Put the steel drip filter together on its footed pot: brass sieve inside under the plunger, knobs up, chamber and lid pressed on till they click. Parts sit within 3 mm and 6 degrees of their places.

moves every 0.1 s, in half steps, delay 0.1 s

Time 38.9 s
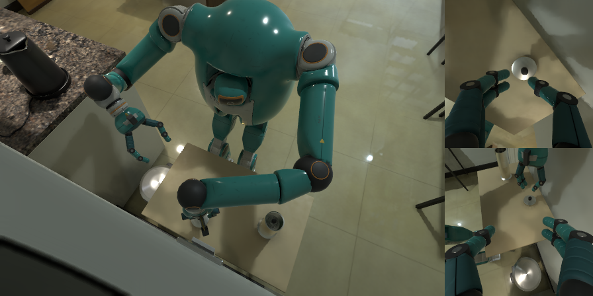C561 R447657335556569454437500423079t500451645i512547647m488547646e397663417 L482688288501600500405501470030t500524646i512477647m488477646e554631304

L492524500
L498510500
hold
hold
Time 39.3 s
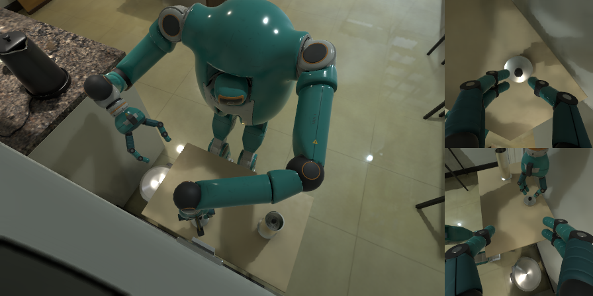C561 R447657335556569454437500423079t500451645i512547647m488547646e397663417 L481692288500600500405500470030t500524646i512477647m488477646e553632304

hold
L498522498t500497500i500502500m500501500
L498542498t500491497i500507498m500506498
L498546500t500497499i500502500m500502500
L498534498t500491497i500507498m500508498
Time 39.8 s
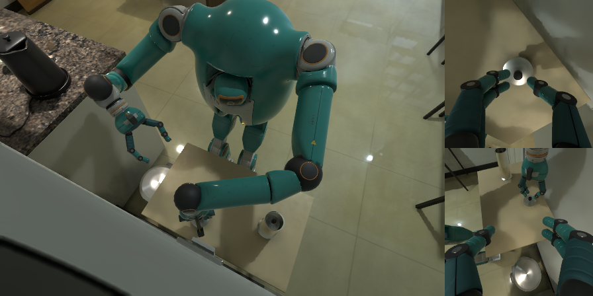C561 R447657335556569454437500423079t500451645i512547647m488547646e397663417 L480697288500600500405500470021t500519644i512481646m488480646e552636305

L500522498t500504501i500498501m500499501
L500508500i500498501m500499501
hold
Lt500502501i500497501
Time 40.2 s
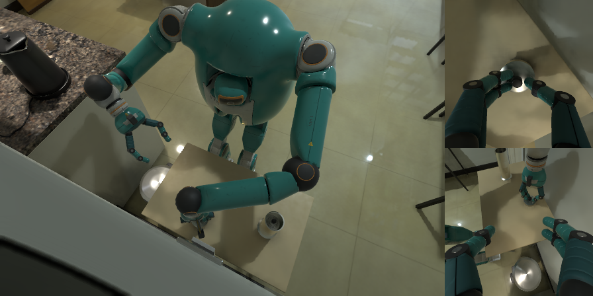C561 R447657335556569454437500423079t500451645i512547647m488547646e397663417 L480701287500600500405500470022t500520645i512481646m488481646e552637306

Lt500497501i500503501m500503501
Li500504500m500504500
Lt500495500i500504500m500505500
Lt500495500i500505500m500506500
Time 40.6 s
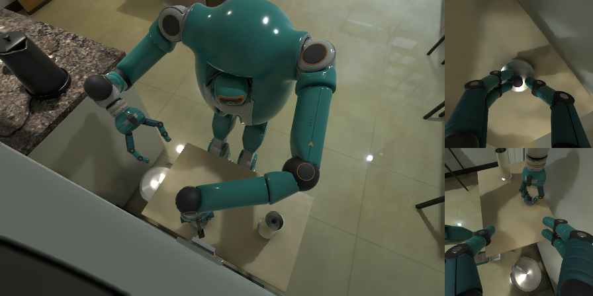C561 R447657335556569454437500423079t500451645i512547647m488547646e397663417 L480701287500600500405500470017t500518646i512484647m488484647e552637306

Lt500494500i500505500m500505500
Lt500495500i500505500m500502500
Li500505500m500499500
Lt500497499i500502499m500503499
Lt500492496i500506497m500508497
Lt500487494i500509496m500511496
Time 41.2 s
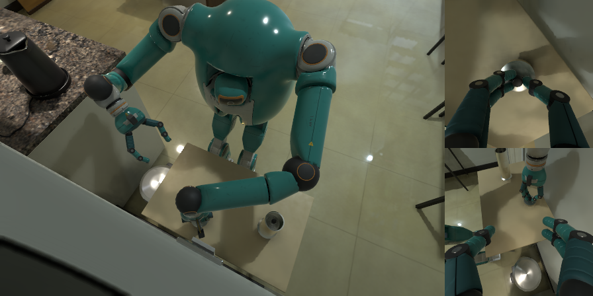C561 R447657335556569454437500423079t500451645i512547647m488547646e397663417 L480701287500600500405500470011t500514646i512487647m488486647e552637306

L500498500t500487494i500510496
L504478500
L510456498
L528438495
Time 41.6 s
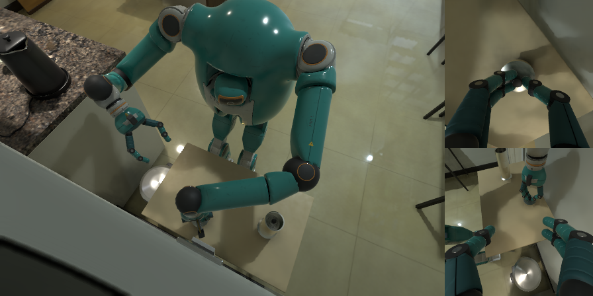C561 R447657335556569454437500423079t500451645i512547647m488547646e397663417 L481699287500600500405500470007t500513645i512489646m488488646e553636305

L550432493
L564432492
L570438492
L572440490
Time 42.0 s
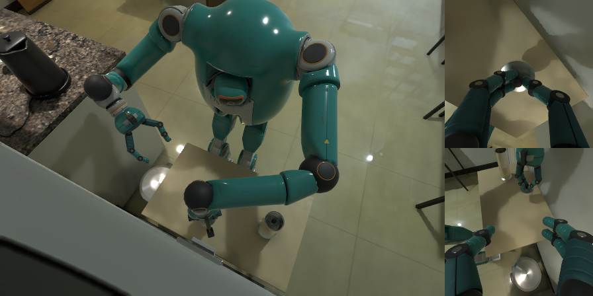C561 R447657335556569454437500423079t500451645i512547647m488547646e397663417 L492684286500600499405500470007t500513645i512489646m488488646e566628302

L572440490
L572442492
L572442492
L574446490
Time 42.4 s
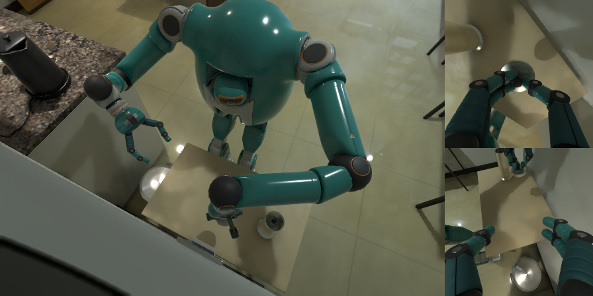C561 R447657335556569454437500423079t500451645i512547647m488547646e397663417 L507671285500600499405500470007t500513645i512489646m488488646e581621302

L578450490
L582462490
L586474490
L588490490
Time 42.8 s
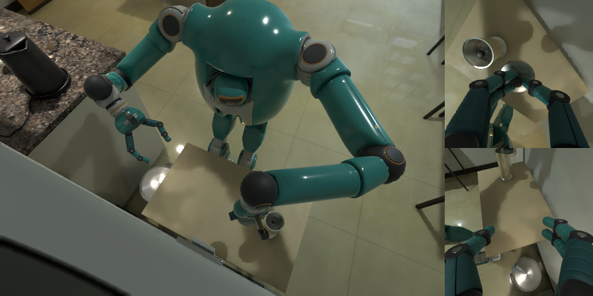C561 R447657335556569454437500423079t500451645i512547647m488547646e397663417 L524661283500600500405500470007t500513645i512489646m488488646e597615306

L582502490
L562510493
L538516495
L516512498
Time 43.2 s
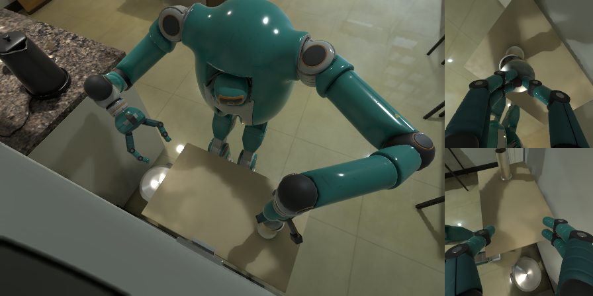C561 R447657335556569454437500423079t500451645i512547647m488547646e397663417 L540662281500600500405500470007t500513645i512489646m488488646e608613311

L506504498
L502500500
hold
hold
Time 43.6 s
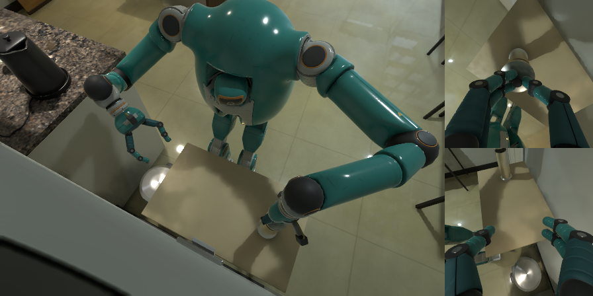C561 R447657335556569454437500423079t500451645i512547647m488547646e397663417 L541663281500600500405500470007t500513645i512489646m488488646e609613311

hold
L500506498500500498500
L498510498
L498512498
L498512498500500498500
